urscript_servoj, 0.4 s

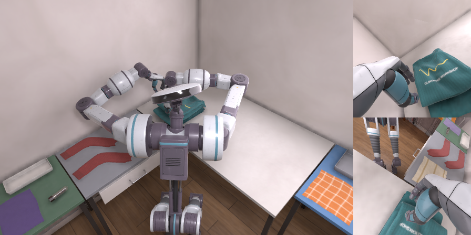R joints 124 23 -86 114 100 -88 -46, 554 58 173, 35 -33 -88, -65 59 -48, 39, tips 21 28 153, 30 87 155, 5 87 155. L joints 110 59 -67 111 83 -65 8, 734 202 217, 3 -2 -100, -74 67 -3, 38, tips 21 -29 153, 30 -87 155, 6 -88 155. Torso joints 370. Base. Camera -788 -133 1292, 74 10 -66, 9 -99 -5
servoj([2.1716, 0.3933, -1.5064, 1.9820, 1.7496, -1.5366, -0.8066]) # right
rq_move(172) # right
set_thumb([0.021, 0.028, 0.153]) # right
set_index([0.030, 0.087, 0.155]) # right
set_middle([0.005, 0.087, 0.155]) # right
servoj([1.9137, 1.0350, -1.1671, 1.9359, 1.4458, -1.1430, 0.1476]) # left
rq_move(174) # left
set_thumb([0.021, -0.029, 0.153]) # left
set_index([0.030, -0.087, 0.155]) # left
set_middle([0.006, -0.088, 0.155]) # left
set_torso([0.370])
set_base([0.000, 0.000, 0.0000])

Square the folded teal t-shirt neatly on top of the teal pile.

servoj([2.1737, 0.3587, -1.5524, 1.9875, 1.6942, -1.5238, -0.7699]) # right
rq_move(173) # right
set_thumb([0.022, 0.028, 0.153]) # right
set_middle([0.005, 0.088, 0.155]) # right
servoj([1.8046, 1.1461, -1.1627, 2.0255, 1.3896, -0.8982, 0.1404]) # left
set_thumb([0.022, -0.029, 0.153]) # left
set_index([0.030, -0.088, 0.155]) # left
set_middle([0.006, -0.088, 0.154]) # left
